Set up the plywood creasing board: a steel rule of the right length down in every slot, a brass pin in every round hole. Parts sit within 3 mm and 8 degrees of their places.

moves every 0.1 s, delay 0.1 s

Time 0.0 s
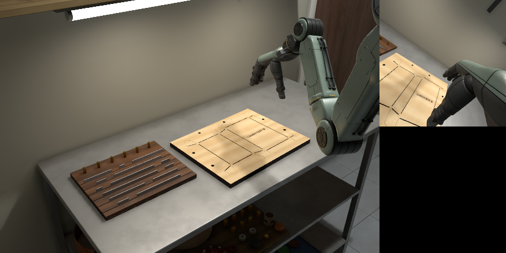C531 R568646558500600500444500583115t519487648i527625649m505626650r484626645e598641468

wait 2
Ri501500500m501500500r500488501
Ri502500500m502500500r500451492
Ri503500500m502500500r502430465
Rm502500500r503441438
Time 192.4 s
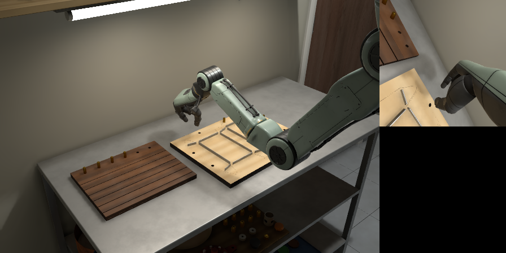C531 R495684564521594527420500561018t520531648i520582650m508553589r486549579e564655474

R447500464
R448500464
R448499464
R449499464
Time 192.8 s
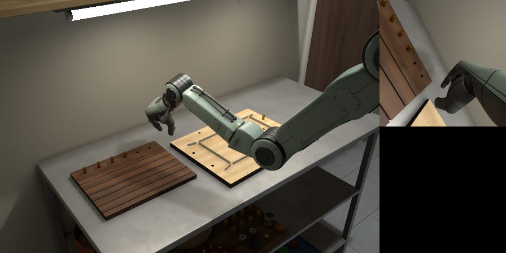C531 R471684549522594527421501562018t520531648i520582650m508553589r486549579e551649469

R452500467500501501500
R457500470
R464500475
R471500480
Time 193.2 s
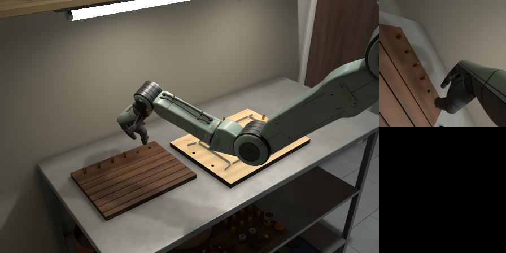C531 R450684535522594527422500562018t520531648i520582650m508553589r486549579e539642465

R481504487
R489508492
R496507497500500500500
R499502499
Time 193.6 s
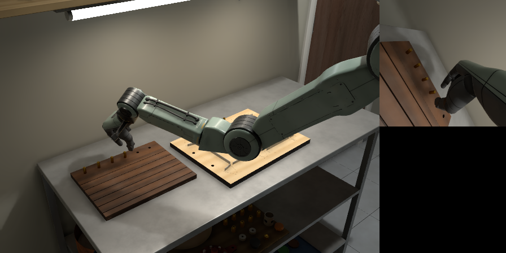C531 R442686530522594527422500562018t520531648i520582650m508553589r486549579e534638464

hold
hold
hold
R500506500
R500512500t500504500i500497500
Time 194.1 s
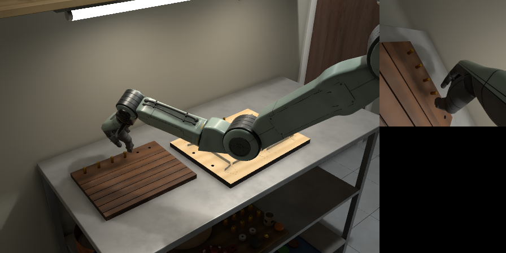C531 R442686530521594527422500562018t520531648i520582650m508553589r486549579e535638464

R500514500
R500512500i500497500
R500507500t500503500i501497500
Ri501497500
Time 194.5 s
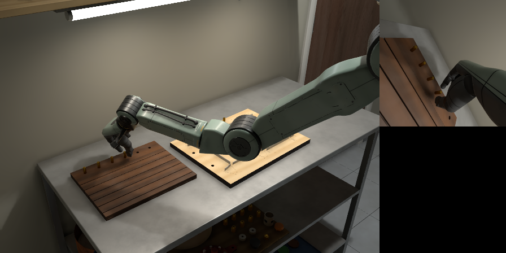C531 R442692530522594527422500562012t520534648i520579650m508553589r486549579e535639464

Rt500503500i500497500
Rt500503500i500497500
Ri500497500
Rt499503500i500497500
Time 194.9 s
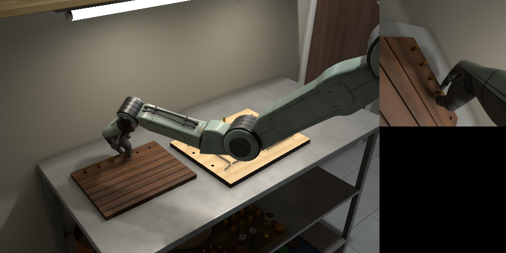C531 R442692530522594527422500562007t520538648i521575650m508553589r486549579e535639464

Ri500497500
Rt500503500i500497500
Rt500503500i500496500
Rt500503500
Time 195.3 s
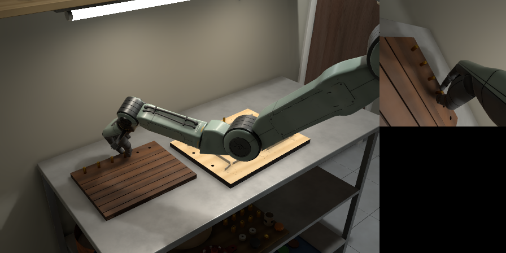C531 R442692530522594527422500562002t519541648i521572650m508553589r486549579e535639464

Rt500503500i500496500
Rt500503500i500496500
Rt501500500i500499500
Rt501504499i501496498m500500499r500500499
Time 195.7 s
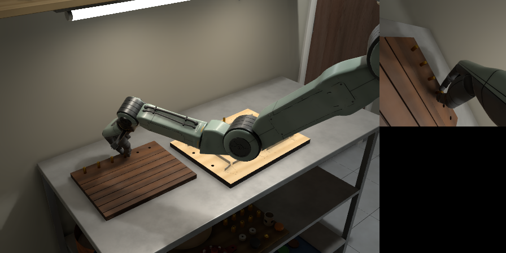C531 R442692530522594527422500562000t519543649i521569651m508553589r486549579e535639464

Rt501508497i501492497m500500496r500500496
Rt501509497i502491497
Rt500509497m500500496r500500496
Rm500500496r500500497
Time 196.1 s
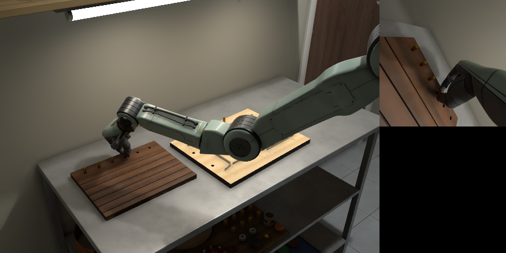C531 R442692530522594527422500562000t520544648i522568650m508553585r486549576e535639464

Ri501491497m500500496r500500497
Rt501508498m500500496r500501497
R500498500
R500492500m500500496r500501497
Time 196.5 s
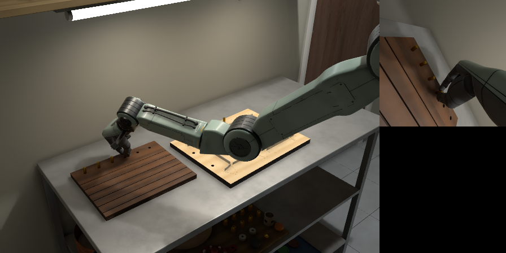C531 R442692530522594527422500562000t519544648i522568650m508553580r486549572e535639464

R501483501
R507477504m500501497r500501497
R516474509
R528480518500500500500
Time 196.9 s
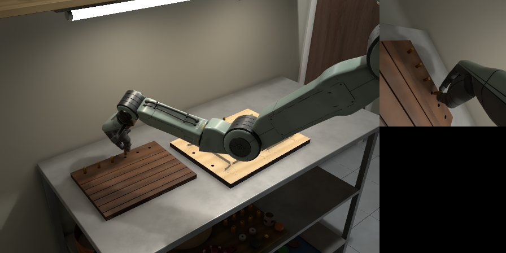C531 R444684531521594527422500562000t519544648i522568650m508554577r486550568e537640465

R539487525
R548495530500499499500
R552498533
R554500534
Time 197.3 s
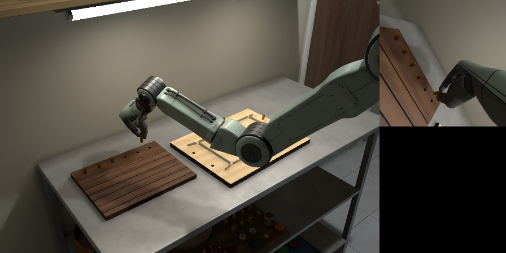C531 R462679542521594527421500561000t519544648i522568650m508554576r486551568e549649468

R555500534500499500500
R555501534
R553501533
R549500531499500499500
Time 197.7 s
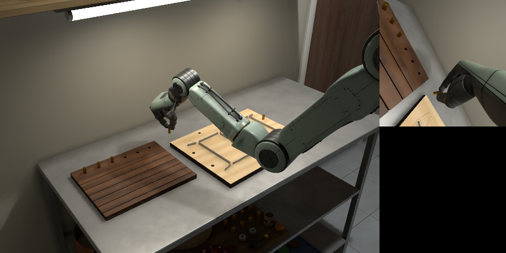C531 R487679556520594528420499560000t519544648i522568650m508554576r486551568e563655472

R543500528500499499500
R536504522
R528508517
R518511511
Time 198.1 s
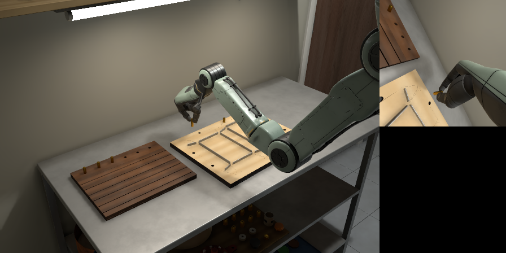C531 R505680567520594528419499559000t519544648i522568650m508554576r486551568e571657474

R509513505
R502509502
hold
hold
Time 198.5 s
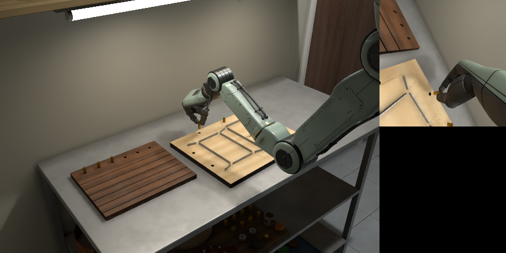C531 R509685569520594528420500559000t519544648i522568650m508554576r486551568e573658474

hold
hold
R500506498
R500511498
R500510499
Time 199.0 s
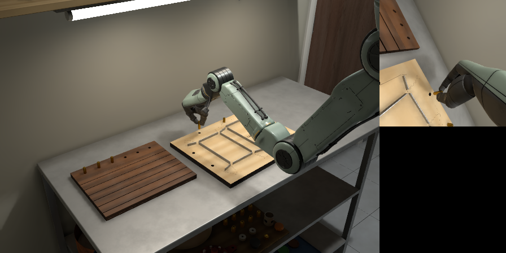C531 R509687569520594528420500560000t519544648i522568650m508554576r486551568e573658473

R500507500
R501505501
R500503502
R500503501
